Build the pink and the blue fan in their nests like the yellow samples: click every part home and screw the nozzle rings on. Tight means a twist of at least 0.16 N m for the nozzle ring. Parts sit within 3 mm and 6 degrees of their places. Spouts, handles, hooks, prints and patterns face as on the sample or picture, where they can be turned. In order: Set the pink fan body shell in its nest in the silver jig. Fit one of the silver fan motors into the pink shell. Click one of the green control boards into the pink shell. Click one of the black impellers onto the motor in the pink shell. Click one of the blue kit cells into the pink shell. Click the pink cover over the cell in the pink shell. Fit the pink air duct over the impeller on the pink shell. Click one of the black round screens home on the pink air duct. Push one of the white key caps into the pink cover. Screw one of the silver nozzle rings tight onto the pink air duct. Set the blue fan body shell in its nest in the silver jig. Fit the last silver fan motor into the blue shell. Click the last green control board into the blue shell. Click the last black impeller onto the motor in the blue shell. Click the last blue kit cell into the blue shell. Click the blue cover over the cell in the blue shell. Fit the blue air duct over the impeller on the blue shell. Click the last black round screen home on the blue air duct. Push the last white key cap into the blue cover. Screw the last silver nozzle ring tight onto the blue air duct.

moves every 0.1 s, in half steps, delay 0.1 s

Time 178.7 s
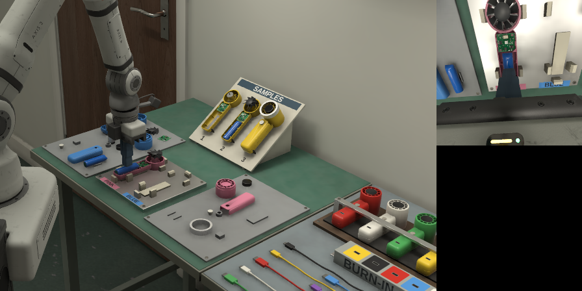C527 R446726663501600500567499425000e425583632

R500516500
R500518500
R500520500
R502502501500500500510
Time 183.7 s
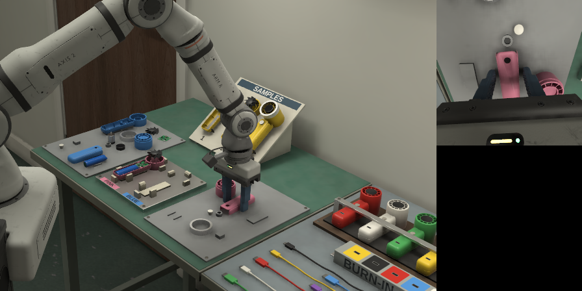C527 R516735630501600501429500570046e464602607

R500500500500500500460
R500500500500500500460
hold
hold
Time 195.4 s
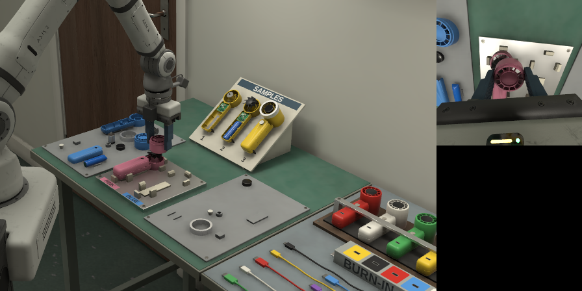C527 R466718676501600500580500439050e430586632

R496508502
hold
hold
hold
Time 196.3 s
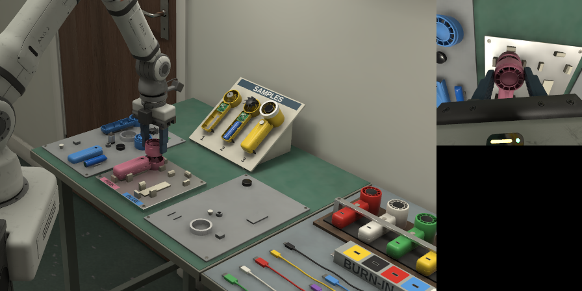C527 R463723678501600500580500440050e430589634

R500516500500498500510
hold
R500502500
hold
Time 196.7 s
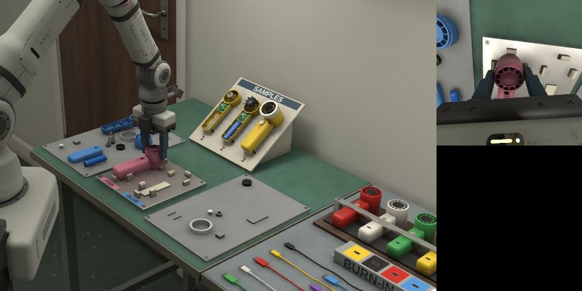C527 R463727678500600500581500441052e432592636

hold
hold
R500488500
R500476500
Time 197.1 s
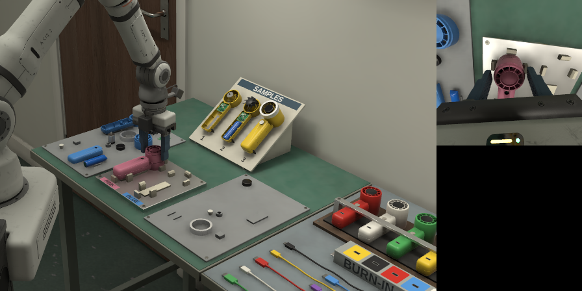C527 R463727678500600500581500441060e432592636

R506462499500502500500
R516454494500502500478
R544450486502504501500
R572456477500506500500
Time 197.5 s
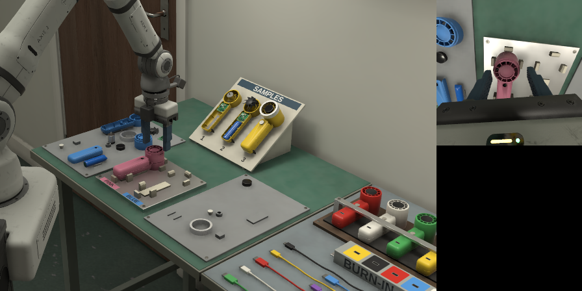C527 R465718677500600500580500440059e430587633

R594476470500510500500
R603498467500510500500
R606514467500510500500
R606522467500510500500
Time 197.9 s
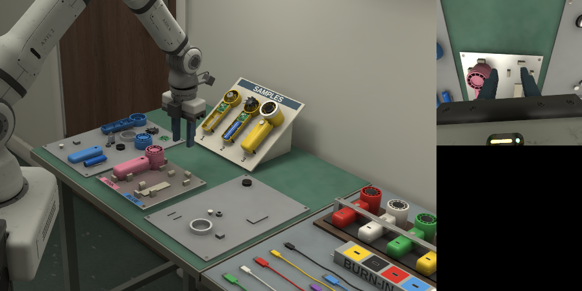C527 R485715671500600501576500435038e438588626

R603530467500510500500
R603536467498510499500
R601540468500510497500
R595542469501510498500
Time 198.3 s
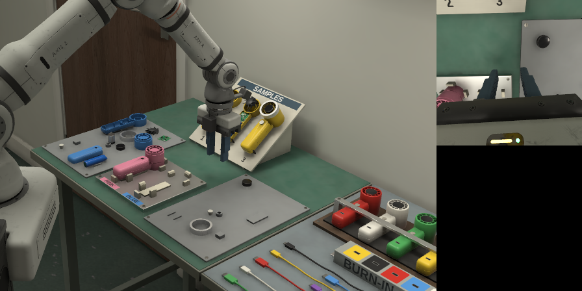C527 R504720665500600500571500430038e451598623

R579540474501508498500
R561536482500506500500
R537526489
R519516494
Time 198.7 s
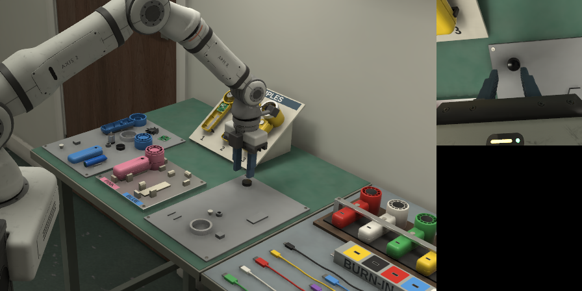C527 R521728659500600500567500426038e461610621

R506506499500500497500
hold
hold
hold
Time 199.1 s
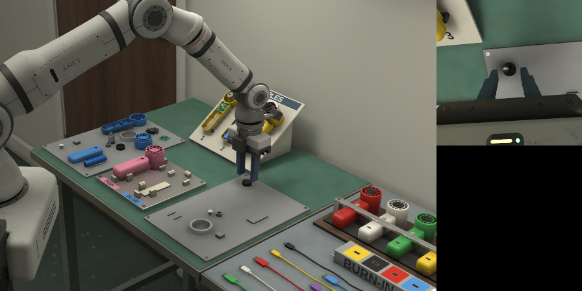C527 R524731658501600500567500426038e463613621

R500510500
R500520500
R500520500
R500512500
R498506499
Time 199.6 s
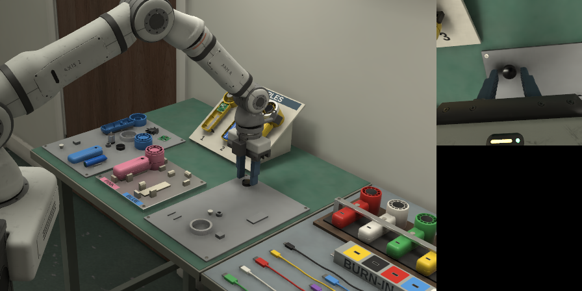C527 R524733658501600500567500426038e464615621

R500504500
R500502500
hold
R500500500500500500482
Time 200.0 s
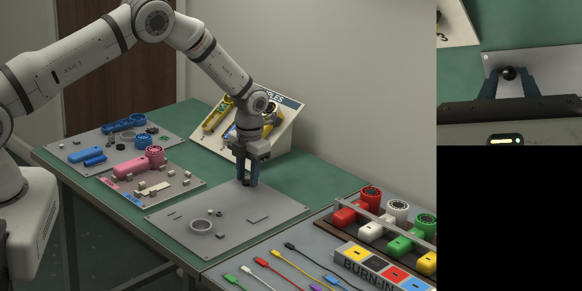C527 R524735659501600500567500426038e464615621

hold
hold
hold
hold
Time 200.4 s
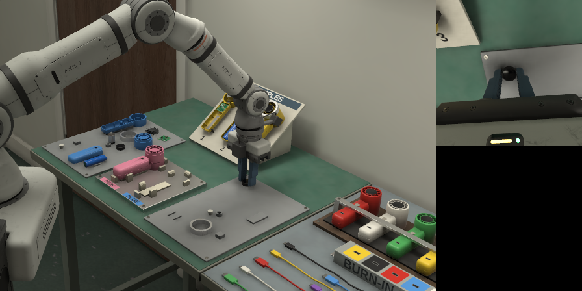C527 R524735659501600500567500426025e464615621

hold
R500500500500500500495
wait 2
R498490499
R497480500
R485474504
R469476510
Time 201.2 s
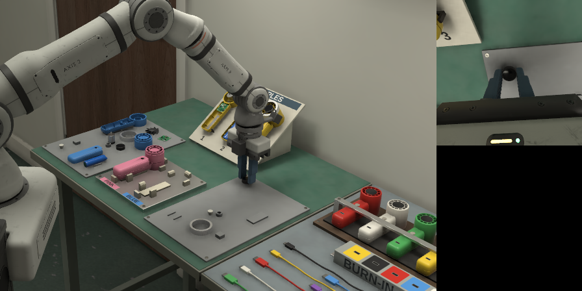C527 R524733659501600500567500426024e463614621

R444474517
R424470522
R410470528
R405472531
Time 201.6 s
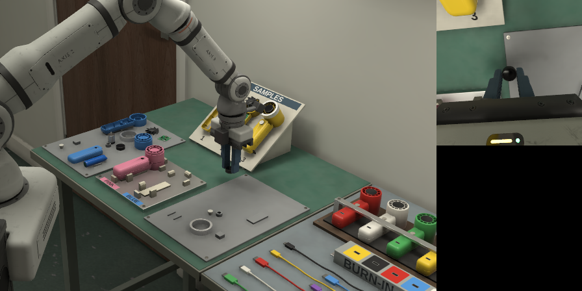C527 R513727662501600500567499426024e457605623

R403474530
R402474529
R402476529
R401478531
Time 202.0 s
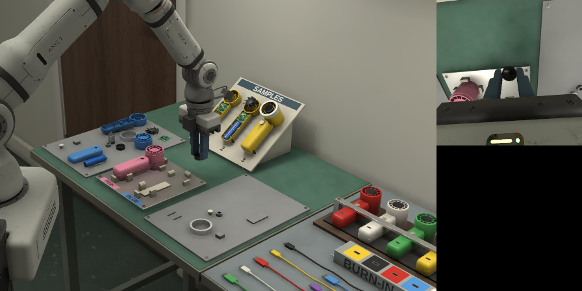C527 R490721669501600500567499426024e445595627

R403482530
R407484528
R422488524
R440496519
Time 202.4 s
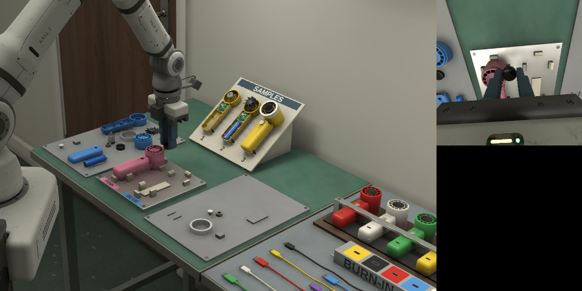C527 R470718676501600500567499426024e434587630

R463502511500502503500
R481504506
R493504503
hold
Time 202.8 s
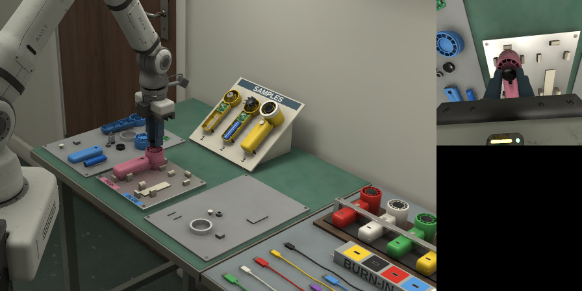C527 R463718678500600500566500425024e429586632

R500500500
hold
R500500500
R500506500
R500514500
R500516500
